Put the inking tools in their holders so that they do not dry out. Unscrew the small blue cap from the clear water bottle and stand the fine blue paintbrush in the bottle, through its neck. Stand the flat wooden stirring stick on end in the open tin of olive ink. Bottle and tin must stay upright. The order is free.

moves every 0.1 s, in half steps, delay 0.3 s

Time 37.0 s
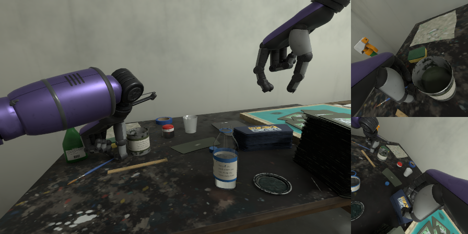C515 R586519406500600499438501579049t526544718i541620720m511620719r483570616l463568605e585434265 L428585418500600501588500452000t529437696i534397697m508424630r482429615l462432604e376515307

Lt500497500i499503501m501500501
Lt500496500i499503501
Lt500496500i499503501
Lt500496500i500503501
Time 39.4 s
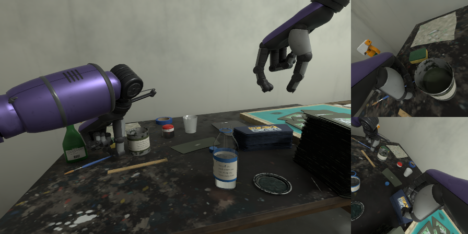C515 R586519406500600499438501579049t526544718i541620720m511620719r483570616l463568605e585434265 L429581417500600500588500452000t530426695i532406697m512422612r482427601l462428591e376515307

L498484498m500500504r500500502l501500503
Lr500500502l501500502
hold
Lt500497499m500500501
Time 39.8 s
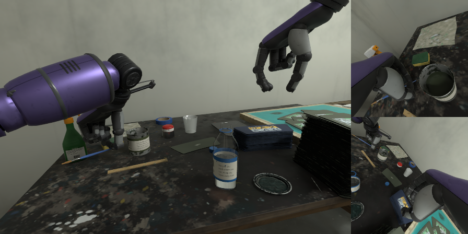C515 R586519406500600499438501579049t526544718i541620720m511620719r483570616l463568605e585434265 L429573417501600500588500452000t529426695i532406697m512423619r482428606l462430596e376515308

L498474498506506496500e492496512
L498438494516516491500e460504495
L504416486524522485500e447508482
L515418477523522483500e451508474
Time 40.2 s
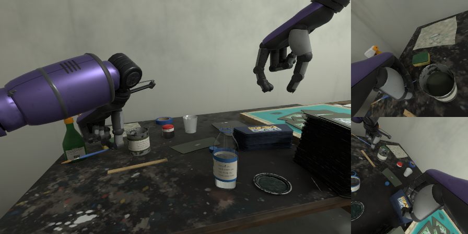C515 R586519406500600499438501579049t526544718i541620720m511620719r483570616l463568605e585434265 L429573417501600500588500452000t529426696i532406697m511424620r483428608l462430597e376515309

L529428473521522481500e461506473
L545438469521522481500e469506473
L553446464521522481500e473506473
L555450460519522479500e475504473
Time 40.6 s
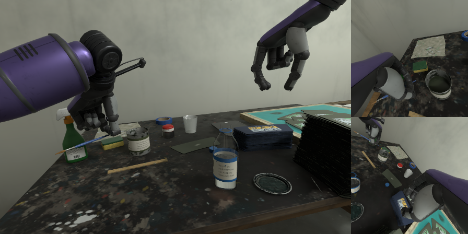C515 R584517407500600499437501578049t526544718i541620720m511620719r483570616l463568605e584433266 L432556415512598516579500438000t529426696i532406697m511424621r483428608l462430597e363517302

L557452460519522477500e473502475
L559454462517524475500
L559456462517524475500
L557454464517524473500
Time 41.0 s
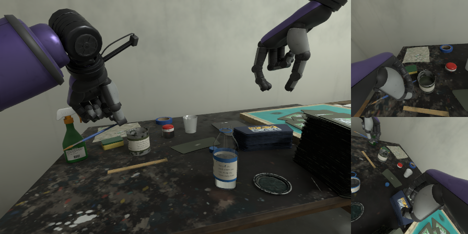C515 R585518407500600499438500578049t526544718i541620720m511620719r483570616l463568605e584433266 L444544409529592527567501426000t529426696i532406697m511424621r483428608l462430597e353518294

L557454462515524472500e466496487
L559454462515524472500e464494495
L559454464513524472500e468492497
L559454464511524470500e470492499
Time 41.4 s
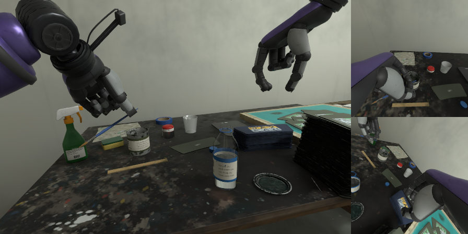C515 R585518406500600499438500578049t526544718i541620720m511620719r483570616l463568605e584434265 L459533402549581531553501415000t529426696i532406697m511424621r483428608l462430597e345518286

L559454466511524470500e472492505
L555456466511524470500e474492511
L557456466509524468500e479492517
L559456466507524468500
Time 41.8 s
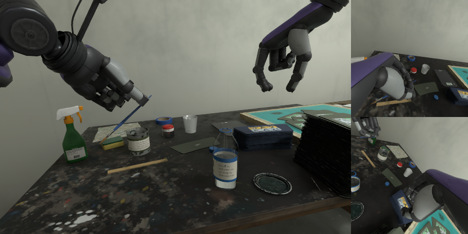C515 R586518406500600499438500578049t526544718i541620720m511620719r483570616l463568605e585434265 L474523394568567528538500407000t529426696i532406697m511424621r483428608l462430597e336517283

L559456466507524470500
L557456468505524470500
L557456468503524468500e501494542
L559456468503524468500e506494548
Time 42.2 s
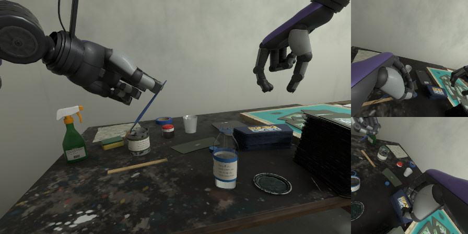C515 R586519406500600499438501579049t526544718i541620720m511620719r483570616l463568605e585434265 L488512387585550518521500402000t529426696i532406697m511424621r483428608l462430597e329515283

L561456470501522468500e516496552
L561454470499522470500e524496557
L559458470497524470500i500504499e528496563
L561456472497524470500e534494569
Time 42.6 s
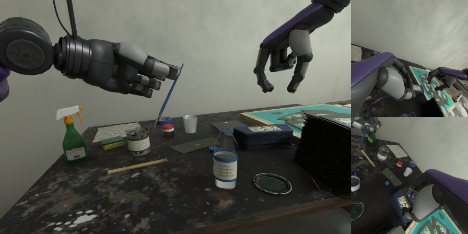C515 R586519406500600499439501579049t526544718i541620720m511620719r483570616l463568605e585434265 L503502380596529503503500400000t529426696i532406697m511424621r483428608l462430597e327513288

L563458470495522472500i501504498m500499499r500500498l501500499e540492575
L563456470495522472500
L561468472493522474500t501496498i501505497m500499498l501499498
L557484474491522474500
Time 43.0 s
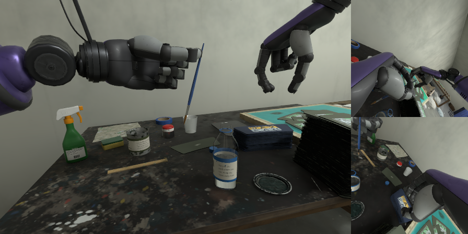C515 R587520406500600499439501579049t526544718i541620720m511620719r483570616l463568605e585434265 L517491373599507485485500401000t529426696i532406698m511424621r483428608l462430597e330513297

L539496483493516482500t501494498i501506497m500500498r500499498
L516500491
L498498496500502502500t501493497i501507496m500500497r499499497l500499498
L494496496500500502500
